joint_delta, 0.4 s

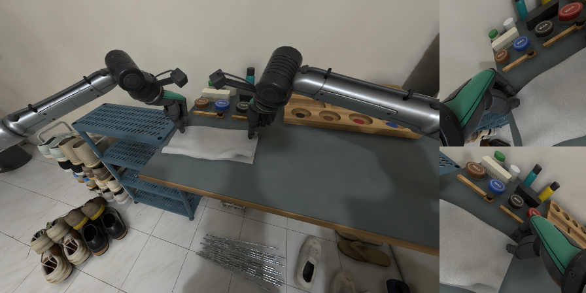R joints 100 23 -80 99 56 -84 76, 563 38 17, -4 11 -99, 100 3 -4, 0, tips 15 39 124, 15 66 128, 7 43 74, -10 40 66, -21 39 60. L joints 82 67 -59 112 68 -74 45, 560 246 16, -6 -11 -99, -100 2 5, 0, tips 15 -36 125, 16 -57 127, 7 -44 74, -10 -40 67, -22 -39 60. Torso joints 159. Base. Head 14 30. Camera 191 22 313, 70 21 -68, 24 -97 -6

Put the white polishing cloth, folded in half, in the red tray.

R498498498498506497499499t500506500i503484498m500500499r500500500l501500499 L499499499499501500499500t500491500i500506499m500500499r500500499l500500500 B500500500
